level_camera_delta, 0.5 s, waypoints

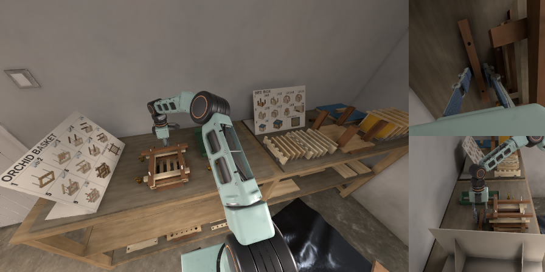R -224 588 584, 0 100 0, 23 0 -97, 38. Base. Camera 629, 0 64 77, 100 0 0

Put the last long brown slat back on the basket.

R500502499500499500462 B500500500
